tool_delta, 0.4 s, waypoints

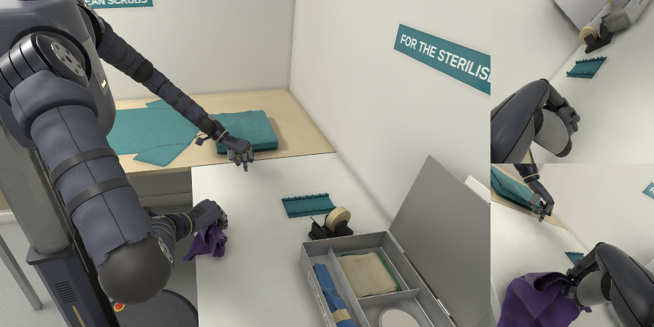R -97 666 685, 30 88 37, 56 -47 68, 1, tips 16 34 125, 22 51 126, 4 50 126, -13 47 122, -28 49 109. L -8 704 1014, 31 94 -15, -85 34 40, 0, tips 21 -45 81, 17 -48 125, 6 -44 74, -10 -40 67, -22 -39 60. Base. Camera 1611, -1 56 83, 100 1 0

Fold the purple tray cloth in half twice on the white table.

R510490501499496507499t500513496i499492497m501496498r500500500l500500500 L500500500500500501500t500500500i500500500m500500501r500500500l500500500 B500500500
